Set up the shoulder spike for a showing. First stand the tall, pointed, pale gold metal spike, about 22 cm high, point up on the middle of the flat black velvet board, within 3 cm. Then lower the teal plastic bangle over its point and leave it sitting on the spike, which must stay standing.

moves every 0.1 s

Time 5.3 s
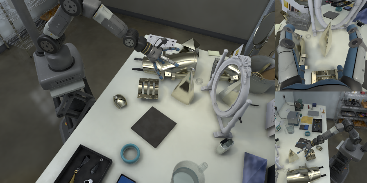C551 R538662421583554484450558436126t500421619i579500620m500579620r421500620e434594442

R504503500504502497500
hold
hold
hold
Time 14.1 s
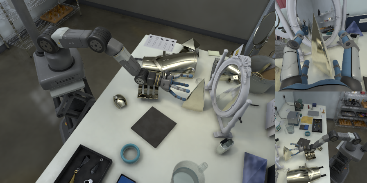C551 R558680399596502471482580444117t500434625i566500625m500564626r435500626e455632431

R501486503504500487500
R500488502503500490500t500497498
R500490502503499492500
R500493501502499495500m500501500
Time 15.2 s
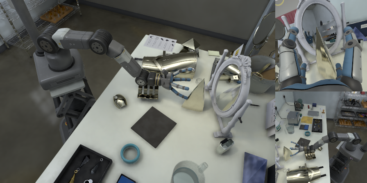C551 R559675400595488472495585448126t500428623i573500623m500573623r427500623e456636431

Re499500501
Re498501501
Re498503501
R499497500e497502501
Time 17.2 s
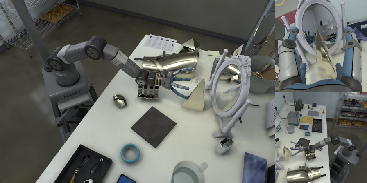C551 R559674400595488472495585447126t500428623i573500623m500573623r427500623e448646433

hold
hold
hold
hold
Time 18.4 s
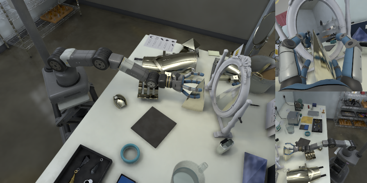C551 R572674396595488472495585448089t500446625i549500624m500549624r452500624e454662431

R513499497t500513500i481500499m500481499r518500499
R510499498t500496499i509500499m500510499r490500500
Rr490500499
R500498500t500493499
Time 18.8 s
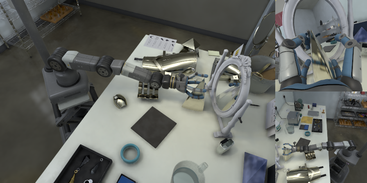C551 R576674395595488472495585448096t500445624i553500624m500554624r447500624e456675431

R499497500500500499500r494500499
hold
hold
R499499502t500504500i496500500m500495500r505500500
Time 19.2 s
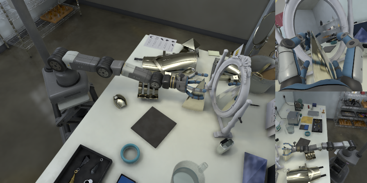C551 R576674395595488472495585448100t500444623i556500623m500557623r444500623e456676431

R499499503500499500500t500510500i490500500m500489500r511500500
Rt500512500i489500500m500488500r512500500
R499498501i489500500m500488500r512500500
Rt500505500i490500500m500489500r506500500
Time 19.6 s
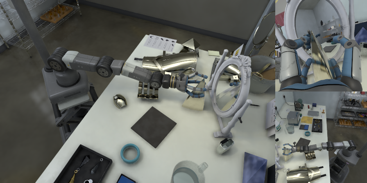C551 R576674396595488472496585448075t500456623i544500623m500544623r457500623e456675431

Rt500503500i495500500m500495500r505500500
Rt500504500i495500500m500495500r504500500
Rt500504500
Rt500502499i496500499m500496499r504500499
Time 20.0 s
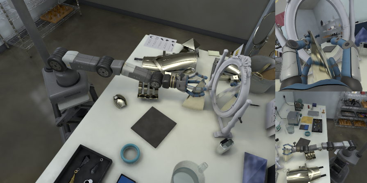C551 R576674396595488472496585448066t500460623i539500623m500539623r461500623e457675431

Rt500506499i490500498m500489498r510500498
Rt500510498i484500496m500483496r516500497
Rt500501501i502500501m500502501r499500501
hold
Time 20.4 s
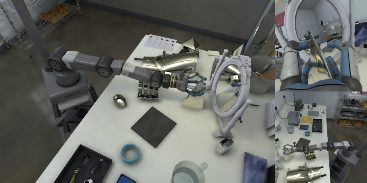C551 R576674396595488472496585448055t500465623i531500622m500533623r465500623e457675431

Rt500495501m500509501r493500501
Rm500506500
Rt500499500i502500500m500502500r499500500
Rt500505500i496500500m500495500r505500500
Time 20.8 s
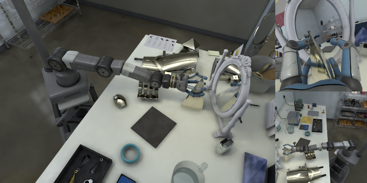C551 R576674396595488472496585448065t500461623i538500624m500540623r461500623e457675431

R495499498m500495500
R490499497500501500500m500495500r505500500
R487498497t500503499i496500499m500497499r504500499
R487498497500501500500t500507498i490500497m500491498r510500497
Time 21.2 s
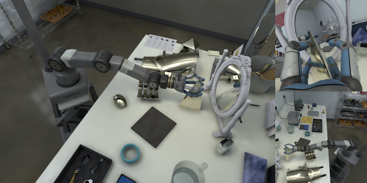C551 R573674395595488472495585448055t500466623i532500623m500535623r466500623e455666431

R488499497500501500500t500510497i486500495m500486496r514500496
R489499497t500507498i491500497m500490497r510500497
R491499498500501500500t500505499i496500499m500492498r507500499
R493499498t500501500i502500502m500495500r504500500
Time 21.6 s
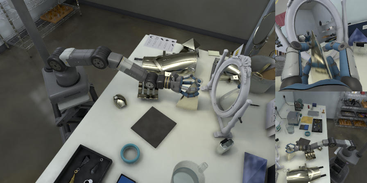C551 R569674394595488470494585448046t500472622i522500620m500531622r470500622e453659431

R496499499t500500501i504500502m500497500r502500500
Rt500499501i505500502m500498500r501500500
Rt500499500i504500501m500499500
Rt500499500i504500501r501501500
R498499499i503500501m500499500r500501500
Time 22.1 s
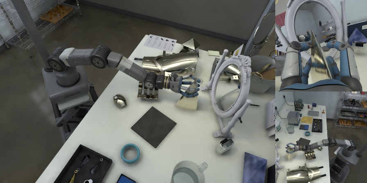C551 R568674394595488470494585448049t500470623i527500622m500532623r468500622e453658431

R494499498t500499500m500499500r500501500
R489499497500501500500i502500500m499500500r500501500
R486499497
R485499497501502500500
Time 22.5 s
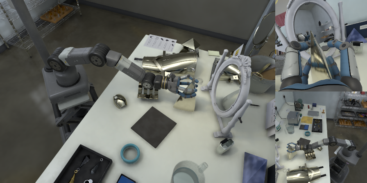C551 R565674393595488470494585448051t500468623i530500623m500533623r467500623e451654431

R486499496
R486499496500501500500
R485499496500501501500
R485499496
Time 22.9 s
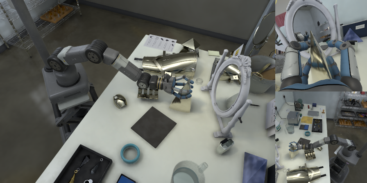C551 R559674392594489468492585448051t500468623i530500623m500533623r467500623e449648430

R487499497500501500500
R489498497500502500500
R491498498
R493499498
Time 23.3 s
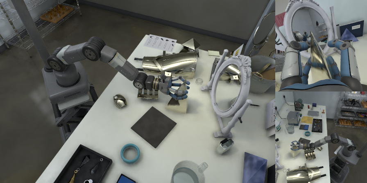C551 R555674390593489466491585448051t500468623i530500623m500533623r467500623e446645430

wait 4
Rr501500500
Rt500498500i502500500m500502500r498500500
Rt500495500i505500500m500505500r495500500
Rt500488500i512500500m500512500r488500500
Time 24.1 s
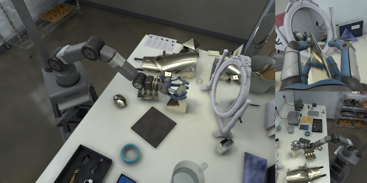C551 R554674390593489466491585449055t500466623i532500623m500534623r465500623e446644430

Rt500478500i523500501m500524500r474500500
Rt500469500i532500501m500532500r468500500
Rt500467497i538500496m500536495r468500496
Rt500465489i537500488m500535488r464500486
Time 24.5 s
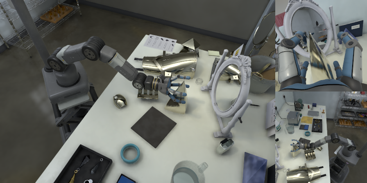C551 R554674390593489466491585449119t500434623i564500624m500566623r433500623e446644430

Rt500468483i540500477m500535480r465500480
Rt500474481m500529479r471500479
hold
Rt500492492i507500492r493500492
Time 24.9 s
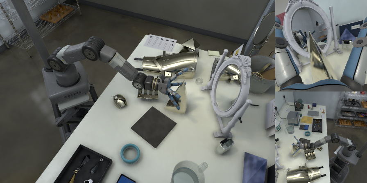C551 R554674390593489466491585449126t500401606i601500603m500601603r397500602e446644430

Rt500494493
hold
hold
hold
Re501497500
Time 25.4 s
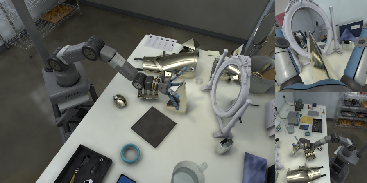C551 R554674390593489466491585449126t500397602i604500600m500604600r397500601e446644430

Rt500498497e502495499
R498499500e503494499
Re504495499
R499500500e505493498
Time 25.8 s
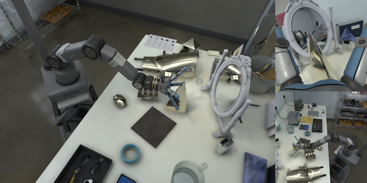C551 R554674390593489466491585449126t500397602i604500600m500604600r397500601e447642430

Re506492498
Re506492498
Re505493498
Re505493498
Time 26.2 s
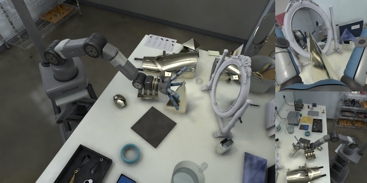C551 R554674390593489466491585449126t500397602i604500600m500604600r397500601e450639429

Re505493498
Re505493498
Re505494498
R498499499e504494499
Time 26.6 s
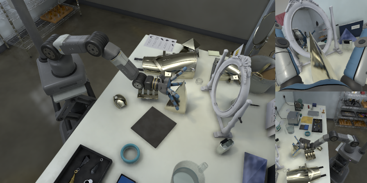C551 R554674390593489466491585449126t500397602i604500600m500604600r397500601e452636428

Re503495499
R498499500e502496499
R499498500e502497500
hold
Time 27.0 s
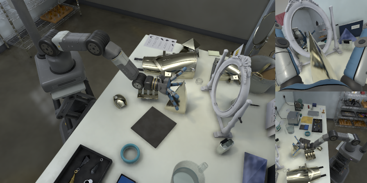C551 R554674390593489466491585449126t500397602i604500600m500604600r397500601e453634428

Re501498500
hold
hold
hold
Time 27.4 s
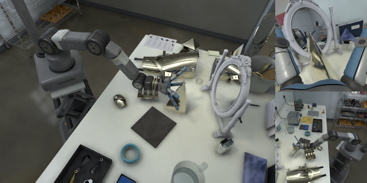C551 R554674390593489466491585449126t500397602i604500600m500604600r397500601e454634427

hold
hold
R498498500499500503500t500501501i494500506m500494506r504500504
R497500501497500506500t500509507i488500510m500488510r511500509
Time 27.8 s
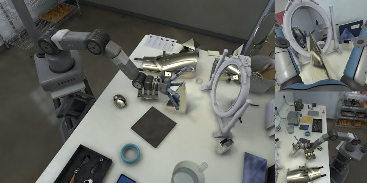C551 R554674390594492466489584448126t500399603i601500604m500601604r399500604e453633427

R496501501494501509500
R496502501492500512500i491500506m500491506r509500506
R495502501492499514500r504500502
R495503501491499515500t500498496i495500503m500495503r505500503
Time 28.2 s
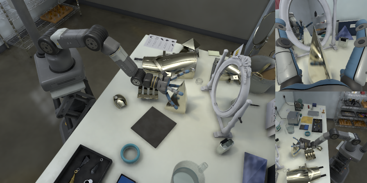C551 R552676391594505466474574438126t500407610i590500612m500590612r410500612e452628428

R495503501491499515500t500505503i496500503r504500503
R495503502491498516500t500497497i497500501
R495503502492498516500t500504502i490500506m500490506r510500506
R495504501492497516500t500504503i498500502m500498502r502500502
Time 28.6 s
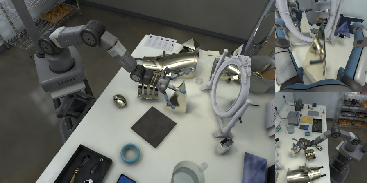C551 R551679391592523467460558429126t500409611i583500616m500584616r416500616e450622429

R495504501494497516500t500509506i494500504m500494504r506500503
R495505501496497517500t500509506i494500504m500493504r508500505
R495507502499497517500t500512508i489500507m500489507r512500507
R495507502501497518500t500510507i490500505m500490505r510500505
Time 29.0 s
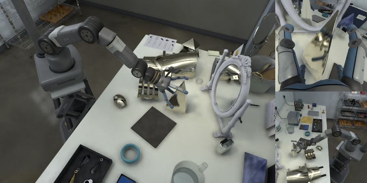C551 R549683392585544469450543424126t500421620i576500621m500576621r425500621e449619429

R495507502503498518500t500510505i493500503m500492503r504500502
R495508502504498517500t500508502i496500501m500496501r504500501
R495509502505499516500t500501501i497500501m500497501r503500501
R495509501506499516500t500499500i498500500m500499500
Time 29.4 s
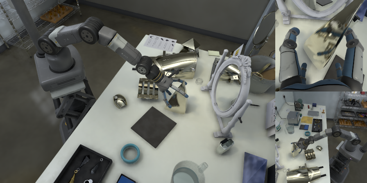C551 R547688393571565474442534426126t500428623i570500623m500570623r430500623e449619429

R498507500505500514500t500501500
R501505500504500511500t500502501i495500501m500495501r505500501
R504503499503500508500t500507503i488500503m500488503r513500503
R505501498502500505500t500501500i501500500m500501500r500500499
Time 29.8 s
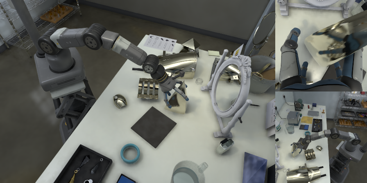C551 R548690392560577478437528427117t500432625i563500625m500563625r437500625e452627428

R504500498r496500499
R503499498t500498498
hold
hold
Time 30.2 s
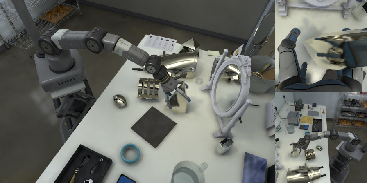C551 R549691392560577478437528428125t500431623i569500623m500569623r431500624e453631428

hold
Rt500505500i495500500m500495500r505500500
Rt500513500i489500500m500489500r511500500
Ri489500500m500489500r511500500
Rt500509499i490500499m500490499r510500499
Rt500505500i489500500m500490500r510500500
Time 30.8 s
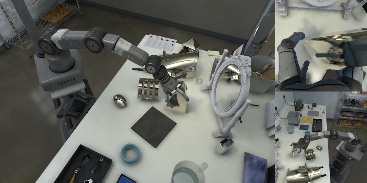C551 R549691392560577478437528428100t500444623i557500623m500557623r443500624e453631428

Rt500504500i489500500m500489500r511500500
Rt500504500i488500500m500488500r512500500
Rt500506500i488500500m500489500r511500500
Rt500508500i488500500m500488500r512500500
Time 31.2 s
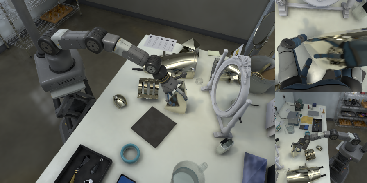C551 R549691392560577478437528428082t500449623i544500623m500544623r456500623e453631428

Rt500505500i496500500m500488500r512500500
Rt500496500i502500500m500488500r512500500
Rm500488500r499500500
Rt500507500i490500498m500493498r508500498
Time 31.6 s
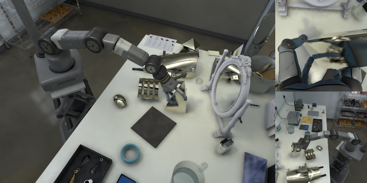C551 R549691392560577478437528428072t500448623i544500624m500534624r463500624e453631428

Rt500524497i470500492m500475490r527500490
Rt500537491i457500481m500462477r542500478
Rt500539488i455500477m500459473r546500473
Ri457500479
